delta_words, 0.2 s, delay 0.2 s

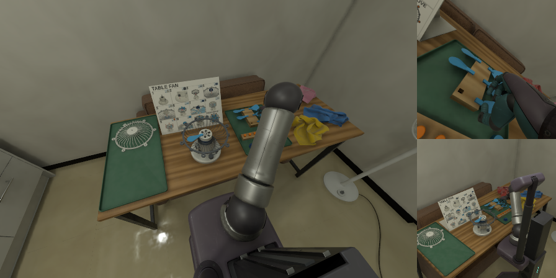R 349 654 680, -2 100 7, -26 -8 96, 10, tips 18 29 107, 18 65 108, 6 43 74, -10 40 66, -21 40 60. Base. Camera 707, 0 79 61, 100 0 0

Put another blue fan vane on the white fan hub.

R left 3 open 1t500499500i500500501m500500500r500501499l499500500 B500500500
